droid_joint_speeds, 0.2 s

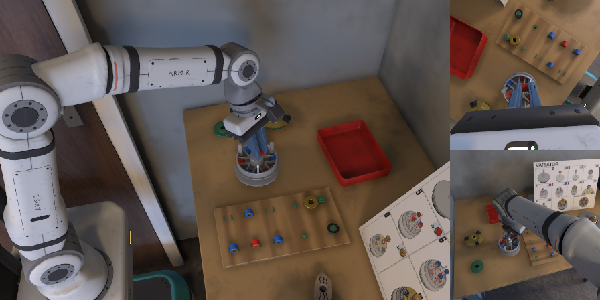R joints -20 12 101 -14 63 80, 539 125 135, 14 -17 -98, -81 -59 -1, 13. Torso joints 330. Camera 435 -421 829, 3 63 -78, 98 -16 -9

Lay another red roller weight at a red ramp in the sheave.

[-0.05, 0.24, -0.17, -0.03, 0.08, 0.48, 1.00, 0.001]
